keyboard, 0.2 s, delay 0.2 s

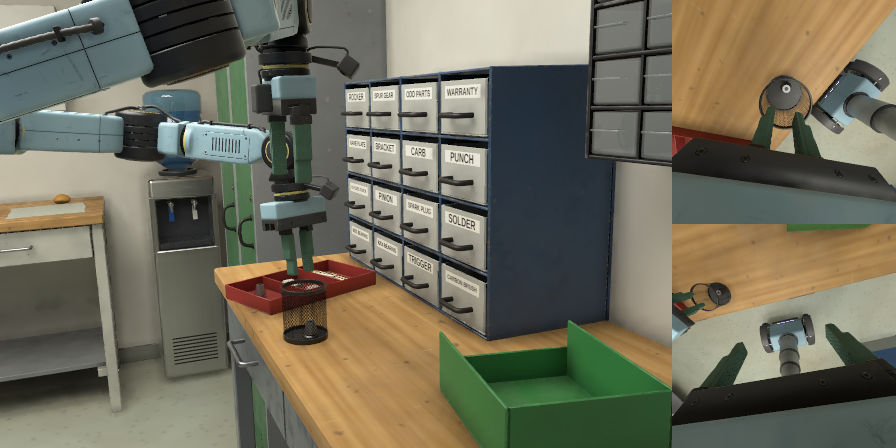R -64 88 864, 0 100 0, 33 0 -94, 110. L -74 289 1115, 7 99 -9, -74 0 -67, 25. Camera 420, -1 19 98, 100 4 0

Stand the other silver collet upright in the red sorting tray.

-
